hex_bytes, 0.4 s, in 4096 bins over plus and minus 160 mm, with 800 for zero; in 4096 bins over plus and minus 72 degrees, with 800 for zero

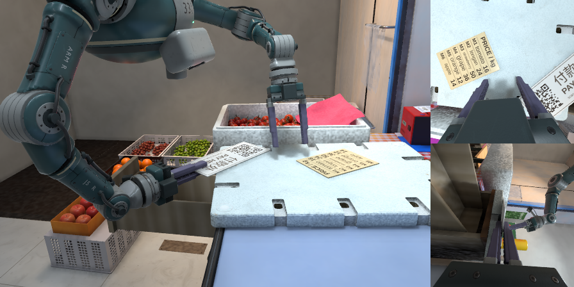R -50 329 744, 74 1 67, 1 -100 1, 4. L 169 291 795, 6 95 -31, -99 2 -12, 63. Camera 1237, -2 34 94, 100 5 0

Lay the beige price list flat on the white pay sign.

7F67F880E7F7801803FFF9A747D89C87F90A6C659F
